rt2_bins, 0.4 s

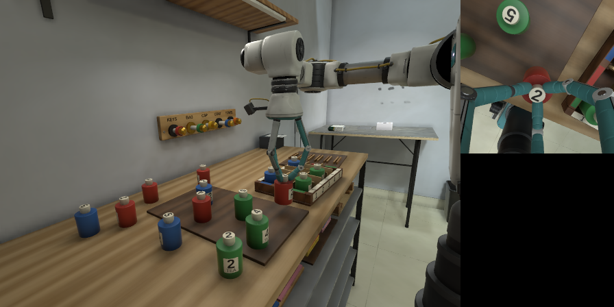R 369 112 109, 0 -1 -100, 0 -100 1, 16, tips 0 -14 199, 12 7 199, -13 8 200. Base. Camera 104 604 303, 65 -72 -23, -75 -66 -5

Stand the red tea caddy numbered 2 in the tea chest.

0 129 126 147 128 128 128 253 128 128 128 128 128 128 128 128 128 128 128 128
